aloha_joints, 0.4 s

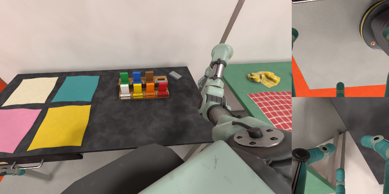R joints 38 34 37 70 52 -145 1, 417 -664 898, 2 -15 -99, 100 10 1, 59, tips 0 -19 147, 41 24 147, -40 23 147. L joints 95 74 -107 121 -123 94 -71, 378 379 951, 0 0 -100, 0 -100 0, 142, tips 0 82 147, 71 -41 147, -71 -41 147. Torso joints 417. Base. Head -28 49. Camera 94 -37 1449, 58 -31 -75, -48 -88 0
[1.663, 1.296, -1.866, 2.120, -2.154, 1.645, -1.235, 1.00, 0.000, 0.082, 0.147, 0.071, -0.041, 0.147, -0.071, -0.041, 0.147, 0.661, 0.588, 0.648, 1.226, 0.900, -2.536, 0.023, 0.42, 0.000, -0.019, 0.147, 0.041, 0.024, 0.147, -0.040, 0.023, 0.147, 0.417, 0.000, 0.000, 0.000, -0.497, 0.849]

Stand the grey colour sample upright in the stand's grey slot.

[1.663, 1.295, -1.866, 2.119, -2.154, 1.645, -1.236, 1.00, 0.000, 0.082, 0.147, 0.071, -0.041, 0.147, -0.071, -0.041, 0.147, 0.700, 0.701, 0.672, 0.939, 0.895, -2.345, 0.025, 0.42, 0.000, -0.019, 0.147, 0.041, 0.024, 0.147, -0.041, 0.024, 0.147, 0.417, 0.000, 0.000, 0.000, -0.496, 0.849]
